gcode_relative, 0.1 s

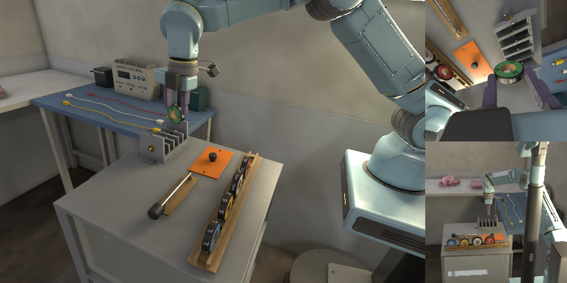R 623 264 138, 0 0 -100, 98 -20 0, 44. Base. Camera 348 728 356, 33 -81 -49, -91 -41 8

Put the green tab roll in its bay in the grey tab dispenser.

G91 G1 X8.0 Y-6.3 Z-3.4 A0.0 B0.0 C3.2 S38.5
